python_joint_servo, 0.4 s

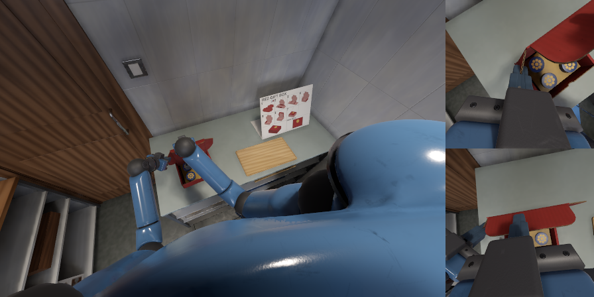R joints -32 13 110 -18 -87 24, 561 7 267, 62 4 -78, 5 -100 0, 0. L joints -2 4 106 21 -77 -40, 563 118 183, 50 -36 -79, -67 -74 -8, 2. Torso joints 785. Base. Camera 95 -25 897, 50 -19 -84, -35 -94 0
right.servo_j([-0.559, 0.222, 1.914, -0.306, -1.526, 0.423])
right.gripper.move(0.000)
left.servo_j([-0.044, 0.063, 1.845, 0.358, -1.343, -0.701])
left.gripper.move(0.002)
torso.move(0.785)
base.move(0.000, 0.000, 0.000)

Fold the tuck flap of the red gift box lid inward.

right.servo_j([-0.577, 0.150, 1.868, -0.316, -1.429, 0.473])
left.servo_j([-0.046, 0.072, 1.839, 0.346, -1.352, -0.684])
left.gripper.move(0.000)
